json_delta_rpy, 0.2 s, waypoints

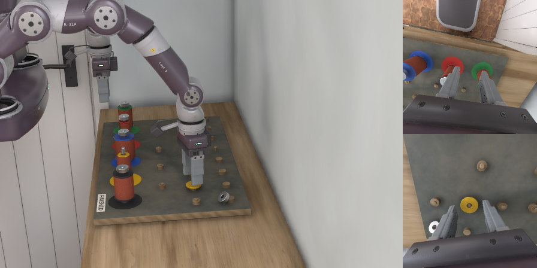R 529 -190 60, 0 0 -100, -26 97 0, 53. L 297 168 162, 0 0 -100, -1 100 0, 41. Base. Camera 428 -1650 798, 8 92 -39, 100 -10 -2

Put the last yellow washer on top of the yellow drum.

{"right": {"position": {"x": 0.1, "y": 0.7, "z": -16.9}, "rotation": {"roll": 0.0, "pitch": 0.2, "yaw": -0.4}}, "left": {"position": {"x": -0.5, "y": 0.4, "z": 0.5}, "rotation": {"roll": 0.0, "pitch": 0.2, "yaw": 0.2}}, "base": {"forward": -0.1, "left": 0.0, "turn_left": 0.0}}
